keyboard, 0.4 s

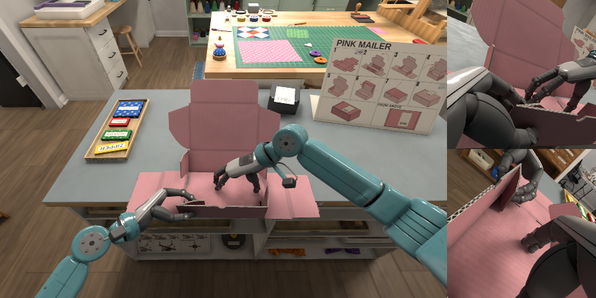R 39 515 309, -4 100 -4, -99 -4 11, 96, tips 15 -10 122, 21 104 125, 4 104 126. L -82 490 233, 94 34 -1, -1 0 -100, 17, tips 15 -32 123, 21 -62 125, 4 -65 125. Base. Head 0 48. Camera 1331, 0 74 67, 100 0 0

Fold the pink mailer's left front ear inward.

R> x12 L> a34 w2 z3 thumb -1 3 -1 index 0 -2 0 middle 0 -4 -1
